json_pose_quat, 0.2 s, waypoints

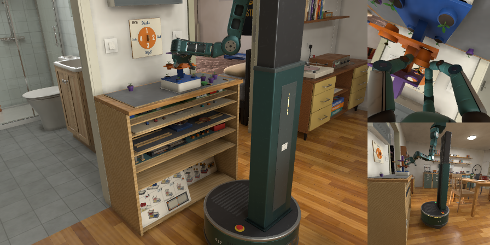R 511 76 1006, 85 -25 -46, 31 95 6, 25, tips 0 -44 153, 9 5 151, -6 4 150. Base. Camera -844 1152 1307, 72 -59 -37, -65 -76 -4
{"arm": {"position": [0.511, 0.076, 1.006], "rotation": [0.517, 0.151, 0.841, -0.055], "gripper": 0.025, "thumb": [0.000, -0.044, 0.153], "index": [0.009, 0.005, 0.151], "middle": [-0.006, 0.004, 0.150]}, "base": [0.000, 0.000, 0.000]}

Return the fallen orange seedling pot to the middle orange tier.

{"arm": {"position": [0.511, 0.076, 0.999], "gripper": 0.010, "thumb": [0.000, -0.035, 0.151], "index": [0.002, 0.001, 0.147], "middle": [-0.003, 0.001, 0.147]}}
